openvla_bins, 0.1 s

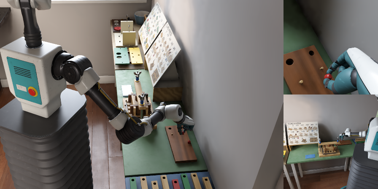R 226 204 1710, -3 82 57, 79 -33 51, 2, tips 15 34 124, 16 58 125, 7 44 65, -9 41 57, -21 40 52. Base. Camera 1195, 3 -82 -57

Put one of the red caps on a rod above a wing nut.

119 111 131 128 123 126 0 128 128 127 128 128 128 128 128 129 128 128 128 128 128 129 128 128 128
